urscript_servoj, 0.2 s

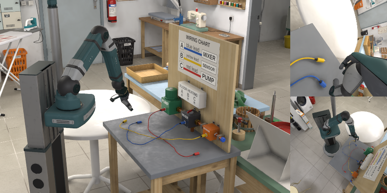R joints -66 43 118 -15 -59, 286 462 898, 55 -4 -84, -35 90 -27, 21, tips 16 22 106, 17 72 108, 6 43 74. Torso joints 730. Base. Camera 738 -1739 1857, -15 92 -36, 99 16 -1
servoj([-1.1561, 0.7582, 2.0575, -0.2648, -1.0245])
rq_move(199)
set_thumb([0.016, 0.022, 0.106])
set_index([0.017, 0.072, 0.108])
set_middle([0.006, 0.043, 0.074])
set_torso([0.730])
set_base([0.000, 0.000, 0.0000])

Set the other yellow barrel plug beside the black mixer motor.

servoj([-1.1966, 0.8304, 2.0912, -0.3804, -0.9097])
set_index([0.016, 0.072, 0.108])
set_base([0.000, 0.000, -0.0005])
